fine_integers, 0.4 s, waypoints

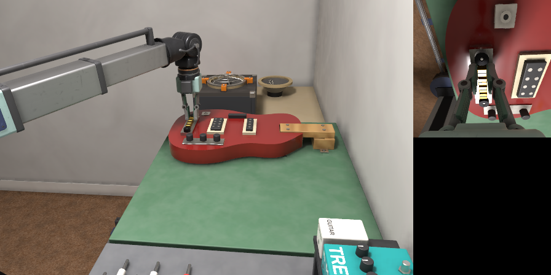R 746 -468 78, 0 0 -100, 0 -100 0, 14. Base. Camera -322 -708 526, 88 16 -44, 16 -99 -5
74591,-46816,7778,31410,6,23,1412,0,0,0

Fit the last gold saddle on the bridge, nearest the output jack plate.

74591,-46816,8125,31412,23,36,2912,1,2,0
